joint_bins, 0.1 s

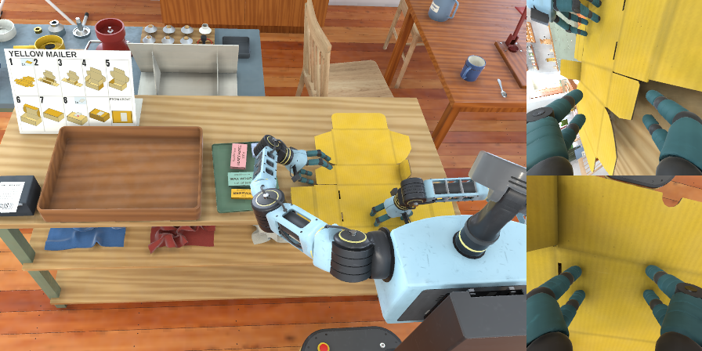R joints 66 28 -96 112 -130 82 167, 399 -41 17, 24 0 -97, -19 98 -5, 80, tips 18 -49 131, 19 47 131, -19 48 131, -19 -49 131. L joints 57 39 -67 50 -50 75 81, 559 182 67, -1 -85 -53, 0 53 -85, 79, tips 19 48 131, 19 -48 131, -19 -48 131, -19 48 131. Torso joints 700. Base. Camera -372 525 1275, 60 -10 -79, -7 -99 7

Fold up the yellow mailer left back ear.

128 128 127 130 126 128 130 183 128 128 128 128 129 128 128 128 128 128 128 128 128 126 127 130 127 125 130 181 128 128 128 128 128 128 128 128 128 128 128 128 128 128 128 128
